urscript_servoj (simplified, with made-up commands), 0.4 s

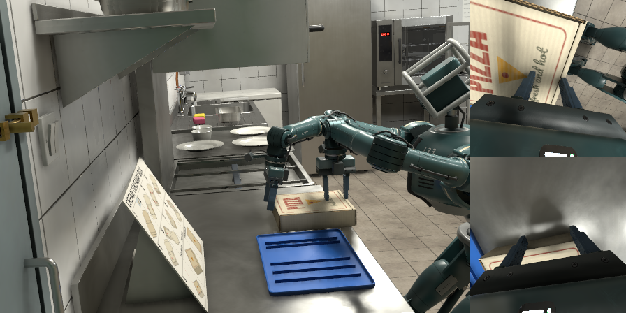R joints 110 4 -106 54 -74 82 49, 601 -19 49, 21 0 -98, -1 -100 0, 85. L joints 111 19 -91 100 -69 92 -9, 396 17 64, 0 -1 -100, -100 0 0, 49. Torso joints 249. Base. Camera 764 1690 575, -4 -98 -21, -100 5 -7
right: servoj([1.9152, 0.0612, -1.8514, 0.9447, -1.3000, 1.4378, 0.8503])
right: rq_move(59)
left: servoj([1.9447, 0.3356, -1.5913, 1.7417, -1.2073, 1.6004, -0.1581])
left: rq_move(142)
set_torso([0.249])
set_base([0.000, 0.000, 0.0000])

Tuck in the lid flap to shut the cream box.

right: servoj([1.9722, 0.0960, -1.8236, 0.9066, -1.2753, 1.5135, 0.7806])
right: rq_move(23)
left: servoj([1.9324, 0.3292, -1.5989, 1.7025, -1.2196, 1.6025, -0.1912])
